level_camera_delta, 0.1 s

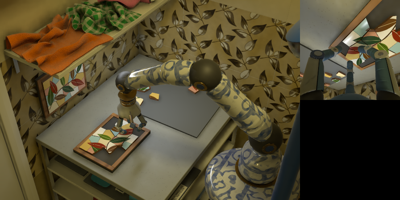R -85 1140 1179, 3 99 13, -94 -2 33, 47, tips 0 -31 147, 27 16 147, -27 16 147. Base. Camera 1206, -1 65 76, 100 1 0

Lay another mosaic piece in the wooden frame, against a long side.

R519496552497501501501t500500500i500500500m500500500 B500500500
